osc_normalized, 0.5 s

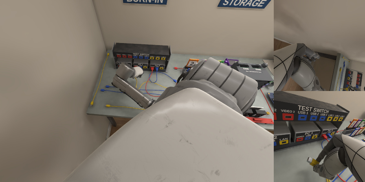R 477 -430 82, 24 -5 -97, -20 -98 0, 1, tips 17 38 133, 18 62 135, 7 49 68, -11 46 60. L 206 228 50, 33 -93 15, -67 -11 74, 104, tips 9 10 133, 25 -112 135, 6 -113 135, -11 -113 131. Base. Head -47 59. Camera 98 -49 751, 36 -38 -85, -73 -69 0

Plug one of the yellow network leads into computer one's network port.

[-0.412, -0.399, 0.014, -0.006, 0.000, -0.567, 1.00, 0.000, 0.000, 0.000, 0.000, 0.000, 0.000, 0.000, 0.000, 0.000, 0.000, 0.000, 0.000, 0.000, -0.002, 0.002, 0.000, 0.000, 0.000, -1.00, 0.000, 0.000, 0.000, 0.000, 0.000, 0.000, 0.000, 0.000, 0.000, 0.000, 0.000, 0.000, 0.000, 0.000, 0.000, 0.000, 0.000]
